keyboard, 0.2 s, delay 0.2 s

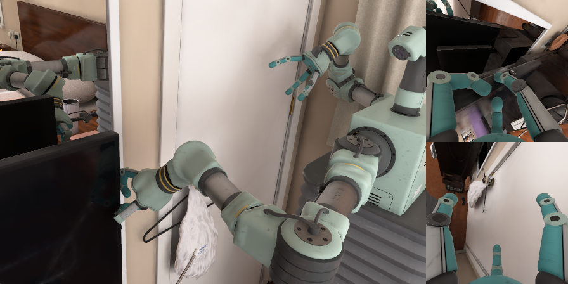R 269 309 1183, -72 67 -17, -40 -20 90, 142, tips 0 -82 147, 71 41 147, -71 41 147. L -167 498 712, -69 67 28, 72 58 37, 11, tips 0 2 148, 16 -10 108, -17 -9 108. Camera 804, 3 41 91, 100 -8 0

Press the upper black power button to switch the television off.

L> d5 r1 w5 thumb 0 -1 0
